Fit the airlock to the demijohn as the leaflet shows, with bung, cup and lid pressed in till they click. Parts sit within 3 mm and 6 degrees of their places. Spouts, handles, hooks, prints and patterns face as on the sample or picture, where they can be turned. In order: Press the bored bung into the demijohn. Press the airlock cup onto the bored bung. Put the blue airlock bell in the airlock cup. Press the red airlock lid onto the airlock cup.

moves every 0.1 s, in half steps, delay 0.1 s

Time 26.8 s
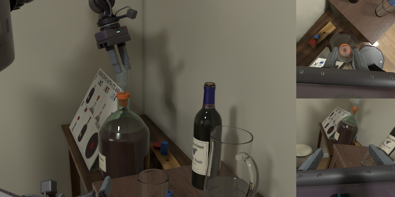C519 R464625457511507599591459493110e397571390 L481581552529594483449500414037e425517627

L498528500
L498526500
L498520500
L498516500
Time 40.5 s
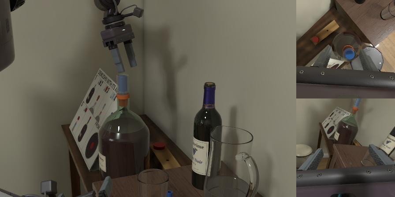C519 R464625457511507599591459493110e397571390 L486579555528595487456501410066e425506625

L560524575
L556538575
L546552571
L539562568
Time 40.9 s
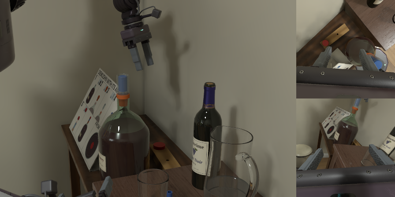C519 R464625457511507599591459493110e397571390 L499583571527595487456500410066e423509627

L531572563
L526578558
L521582553
L516586547
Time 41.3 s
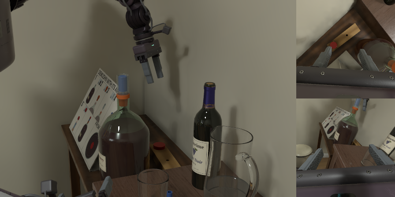C519 R464625457511507599591459493110e397571390 L507599585527595487456500410066e424513627

L510590540
L507594535e521536493
L504596531
L503596525
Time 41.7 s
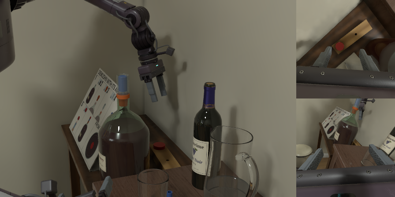C519 R464625457511507599591459493110e396571390 L510620595527595487456500410066e428519626

L501596520
L498596514
L499594508
L497580504
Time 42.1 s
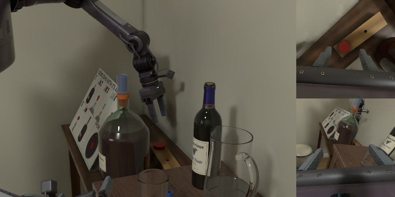C519 R464625457511507599591459493110e396571390 L511641600527595487456500410066e434527622

L498560502
L498536500
hold
hold
